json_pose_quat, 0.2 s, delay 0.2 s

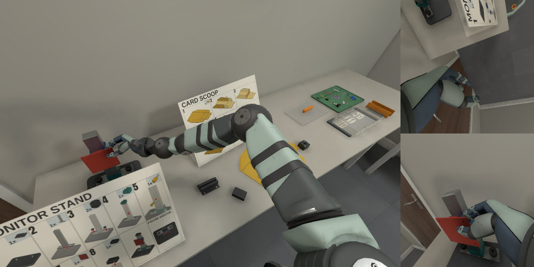R 603 107 205, -3 94 -33, 100 5 4, 13, tips 12 26 105, 20 52 105, 5 52 106, -8 34 54. L 441 512 352, -46 74 -49, -41 31 86, 17, tips 12 -19 105, 13 -60 105, 6 -37 62, -8 -34 55. Base. Head -23 46. Camera 130 -30 693, 64 -27 -72, -39 -92 0
{"right": {"position": [0.603, 0.107, 0.205], "rotation": [0.408, -0.552, -0.599, -0.412], "gripper": 0.013, "thumb": [0.012, 0.026, 0.105], "index": [0.020, 0.052, 0.105], "middle": [0.005, 0.052, 0.106], "ring": [-0.008, 0.034, 0.054]}, "left": {"position": [0.441, 0.512, 0.352], "rotation": [0.095, 0.312, -0.804, -0.498], "gripper": 0.017, "thumb": [0.012, -0.019, 0.105], "index": [0.013, -0.060, 0.105], "middle": [0.006, -0.037, 0.062], "ring": [-0.008, -0.034, 0.055]}, "base": [0.000, 0.000, 0.000], "head": [-0.397, 0.799]}

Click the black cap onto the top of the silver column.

{"right": {"position": [0.604, 0.080, 0.215], "ring": [-0.008, 0.034, 0.055]}, "left": {"rotation": [0.095, 0.312, -0.803, -0.499]}, "head": [-0.396, 0.799]}
